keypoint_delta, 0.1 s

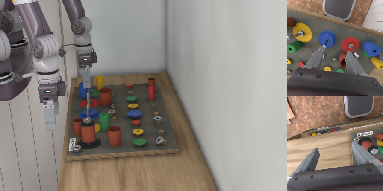R -285 593 1228, 0 100 0, -10 0 100, 94. L -239 649 1670, 1 100 0, -17 1 99, 63. Base. Camera 798, -1 39 92, 100 2 0

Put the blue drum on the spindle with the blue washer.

R500500501500499499500500499 L489493553494498501504500503 B500500500
